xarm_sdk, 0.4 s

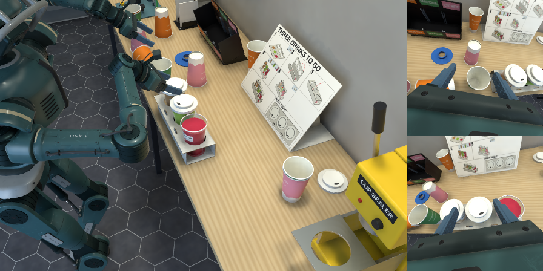R 492 91 1090, 72 28 -63, 35 -94 -1, 80. L 436 396 1091, 77 -1 -63, -1 -100 1, 84. Base. Camera 432 -986 1927, 11 70 -71, 99 -15 0
right.set_servo_cartesian([491.6, 91.2, 1089.9, -179.4, -50.9, 20.1])
right.set_gripper_position(620)
left.set_servo_cartesian([435.7, 396.2, 1091.4, 179.2, -50.6, 0.3])
left.set_gripper_position(648)
base.move(0.0, 0.0, 0.0)

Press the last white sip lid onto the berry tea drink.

right.set_servo_cartesian([491.6, 91.4, 1089.4, -179.5, -50.9, 20.2])
left.set_servo_cartesian([435.6, 396.2, 1091.3, 179.2, -50.6, 0.3])
base.move(0.9, -4.1, 0.9)
